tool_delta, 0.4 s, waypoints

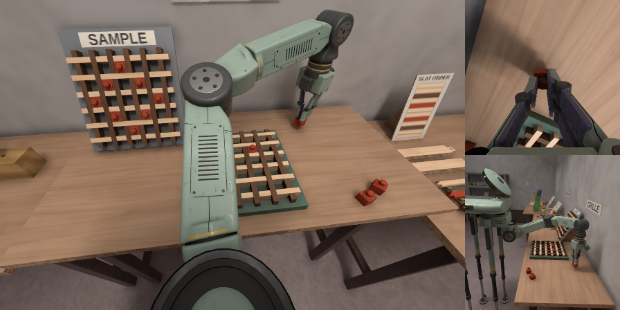R 245 350 525, 0 100 0, 60 0 -80, 14. Base. Head -7 47. Camera 415, 0 73 68, 100 0 0

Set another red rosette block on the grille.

R430521450499500518493 B500500500 E499500
